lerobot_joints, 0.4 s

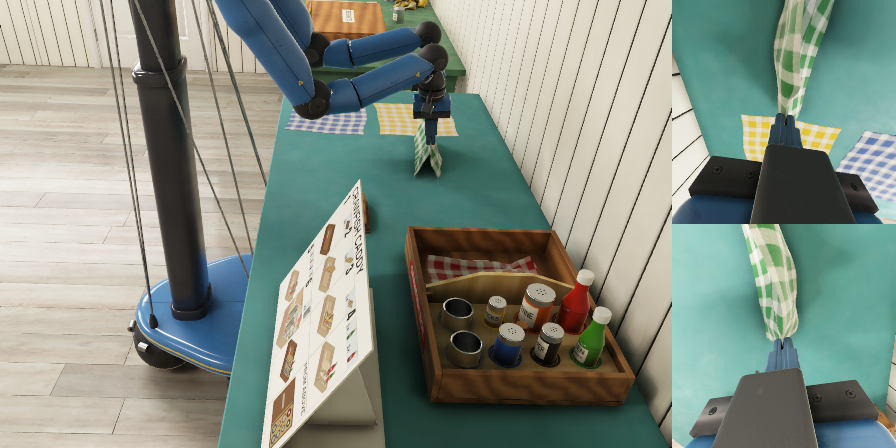R joints -16 26 84 2 -102 -66, 589 -62 111, 11 6 -99, 98 -14 10, 2. L joints -11 28 81 -3 -102 -87, 615 120 115, 14 3 -99, -98 14 -13, 2. Torso joints 707. Base. Camera 235 -1467 799, 6 82 -57, 100 -5 4
{"right_j1.pos": -16.2, "right_j2.pos": 25.9, "right_j3.pos": 83.8, "right_j4.pos": 1.5, "right_j5.pos": -102.4, "right_j6.pos": -65.6, "right_grip.pos": 2, "left_j1.pos": -11.4, "left_j2.pos": 27.8, "left_j3.pos": 81.2, "left_j4.pos": -3.3, "left_j5.pos": -101.6, "left_j6.pos": -87.3, "left_grip.pos": 2, "t1.pos": 707.2, "forward.pos": 0.0, "left.pos": 0.0, "turn_left.pos": 0.0}

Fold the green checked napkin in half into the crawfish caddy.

{"right_j1.pos": -22.4, "right_j2.pos": 24.8, "right_j3.pos": 90.5, "right_j4.pos": -0.2, "right_j5.pos": -104.8, "right_j6.pos": -53.3, "right_grip.pos": 5, "left_j1.pos": -6.7, "left_j2.pos": 25.8, "left_j3.pos": 89.0, "left_j4.pos": -3.1, "left_j5.pos": -103.5, "left_j6.pos": -98.8, "left_grip.pos": 5, "t1.pos": 707.1, "forward.pos": 0.1, "left.pos": -0.1, "turn_left.pos": 0.0}
